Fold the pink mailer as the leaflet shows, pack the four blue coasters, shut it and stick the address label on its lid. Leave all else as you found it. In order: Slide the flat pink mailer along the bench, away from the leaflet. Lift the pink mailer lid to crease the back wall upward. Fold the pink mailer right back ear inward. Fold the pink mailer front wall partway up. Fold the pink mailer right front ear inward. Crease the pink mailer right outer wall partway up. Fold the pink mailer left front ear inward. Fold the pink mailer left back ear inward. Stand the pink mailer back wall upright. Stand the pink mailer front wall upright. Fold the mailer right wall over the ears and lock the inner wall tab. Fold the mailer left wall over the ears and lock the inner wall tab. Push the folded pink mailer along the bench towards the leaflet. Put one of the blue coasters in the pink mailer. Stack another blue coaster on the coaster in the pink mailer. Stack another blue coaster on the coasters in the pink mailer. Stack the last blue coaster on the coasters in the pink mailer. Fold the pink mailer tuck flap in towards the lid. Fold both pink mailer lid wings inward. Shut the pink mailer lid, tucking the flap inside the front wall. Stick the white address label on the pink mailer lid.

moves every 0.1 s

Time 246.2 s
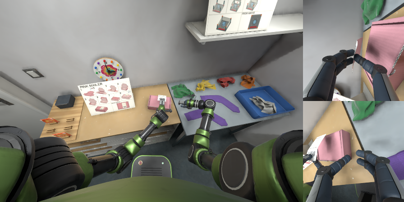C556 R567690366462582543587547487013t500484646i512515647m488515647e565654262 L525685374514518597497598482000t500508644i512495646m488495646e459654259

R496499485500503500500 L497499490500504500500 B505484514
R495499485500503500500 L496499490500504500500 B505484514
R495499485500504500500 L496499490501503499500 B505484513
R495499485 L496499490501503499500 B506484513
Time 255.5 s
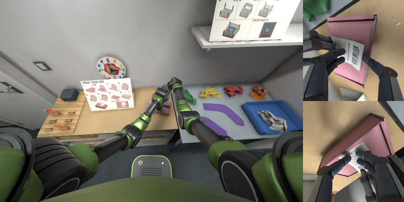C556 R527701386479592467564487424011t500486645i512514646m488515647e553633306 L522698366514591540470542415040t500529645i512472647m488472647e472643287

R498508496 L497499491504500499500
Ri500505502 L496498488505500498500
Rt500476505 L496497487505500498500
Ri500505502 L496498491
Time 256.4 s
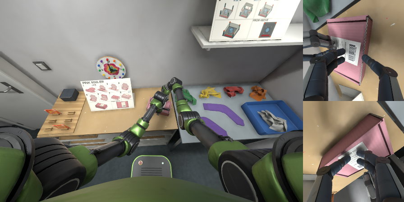C556 R527701385479592466564487424013t500485645i512516647m488515647e553633306 L520697361516587546471549418040t500529645i512472647m488472647e468647279

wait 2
Ri500503501 L499501501
hold
Rt500476505 L499501501
L499501501
hold
Ri500502501
hold
L494498501502498500500t500495500i500505500m500506500
Ri500501500 L486494502504494499500
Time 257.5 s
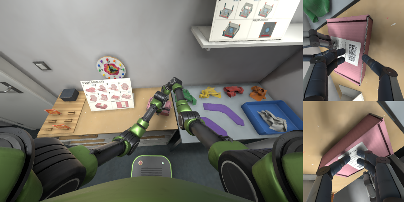C556 R527701385479592466564487424014t500484645i512516647m488515647e553633306 L520698362516587546471549418038t500528645i512473647m488473647e468647280

Rt500475505 L477493506507493498500i500505500
L469495513509494497500t500499500i500501500m500501500
L466500519509497497500t500494499i500505499m500505499
Ri500499500 L468504521508499497500t500498500i500502500m500502500
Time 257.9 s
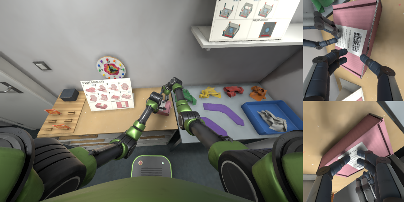C556 R527700385479592467564487424015t500484645i512517647m488515647e553633306 L512696366515582555478557421029t500524645i512478647m488478647e463650276

R496508496 L475509518506500498500t500495499i500504499m500505499
R496507493 L485514513504500499500t500501500i500500501m500499500
R496507490 L493515507i500499500m500499500
R495507487t500478504 L498511503
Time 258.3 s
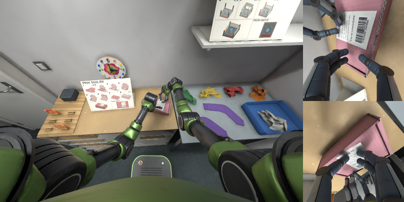C556 R527700385479592467564487424017t500481647i512516647m488515647e553634304 L506699370516579559479561424024t500521645i512480646m488480646e460650275

R494508486t500480503 Lt500501501
Rt500483503
Rt500486502
Rt500487502 Lt500505502
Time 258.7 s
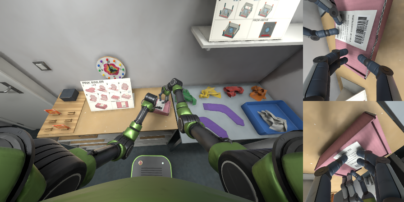C556 R527700383479592468563488423021t500477647i512516647m488515647e553636302 L505700371516579559479561424023t500519644i512479646m488479646e460650275

Rt500489502
Rt500490502 Lt500506502
R495508494t500497501i500498500m500499500 Lt500507502
R496504495t500506498i500496499m500497499 Lt500508503
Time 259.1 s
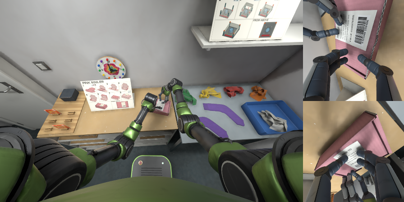C556 R526700383479592468563488423019t500478647i512515647m488515647e553636301 L506700370516579559479561424023t500519644i512479646m488479646e460650274

R498499497t500509497i500495498m500496499
R500492498 Lt500509503
R502486500t500502500i500502500m500502500
R501486501i500504501m500503501 Lt500509503
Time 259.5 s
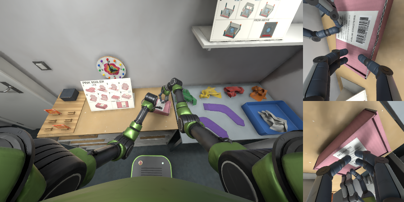C556 R527698382480592466564486424008t500486644i512511645m488512646e553636301 L506700370517579559479561424023t500520645i512479646m488479646e461650274

Lt500510503
hold
Lt500510502
Lt500511502
R500500499
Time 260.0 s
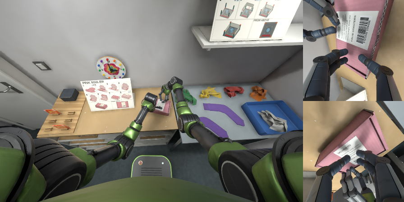C556 R527697382480592466564486424013t500484645i512515646m488514647e553636302 L506700370516579559479562424024t500520645i512479646m488479646e461650274

R500501500500497500500t500493500i500507500m500508500 L499499498t500519501i500493500m500493500
R499502501500492500500 L497490496t500521501
R498503504501486501500 L492481490t500521501
R497502505501483501500 L484477479t500516501
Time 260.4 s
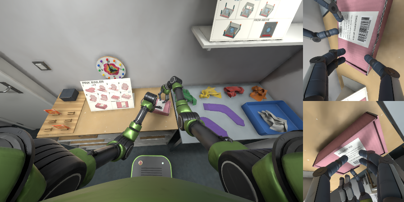C557 R526698382483592464571486431026t500478645i512521646m488522647e553634303 L504696368516579559479561424048t500538646i512472646m488473646e460651273

R498504504501482501500m500501500 L475475469t500506500
R498505503501483501500 L468475460t500494500
R498508502501487501500 L467478459t500489499
R498512501501492501500 L471482464t500489499
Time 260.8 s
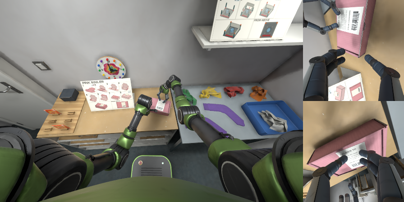C556 R526700384488592462583488445027t500477645i512522646m488522647e552627310 L495688357516579559479562424045t500534646i512472646m488472646e454654262

R500512500 L480488474
L489493486
Lt500498500
Rt500497502
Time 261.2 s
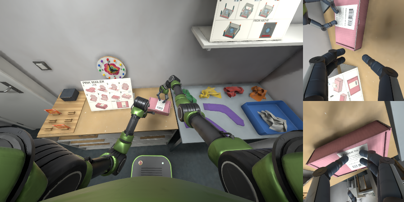C556 R526701385488592463584489447025t500479644i512522646m488522647e552625314 L491686352516579559479562424040t500529645i512472646m488472646e451655258

R501503497t500496502
R500496493
R498494486t500495502
R494495477 L500499499
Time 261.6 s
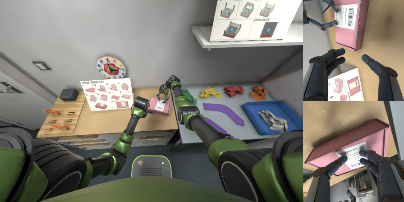C556 R526700383488592462584489447028t500476646i512522646m488522647e552628310 L491686352516579559479561424040t500529645i512472646m488472646e451655257

R493500477
R495508482t500501499
R497511491t500502499
hold
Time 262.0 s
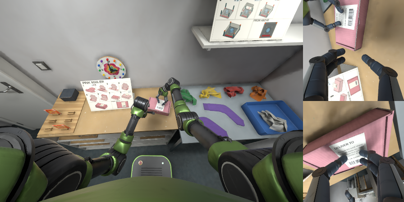C556 R524701378488592463584489446028t500477645i512522646m488522647e552634304 L491686352516579559479561424040t500529645i512472646m488472646e451655257

hold
hold
R501503494
R500496490t500498502
